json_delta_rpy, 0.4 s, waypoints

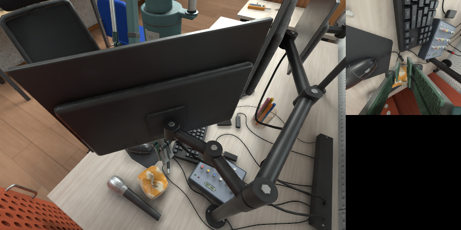R 862 567 810, 35 54 -77, -12 84 53, 23. Camera 1073 734 1424, -52 -31 -80, -51 86 0

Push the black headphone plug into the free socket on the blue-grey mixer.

{"arm": {"position": {"x": 5.6, "y": -1.6, "z": -10.0}, "rotation": {"roll": -10.1, "pitch": -7.2, "yaw": 25.3}}}
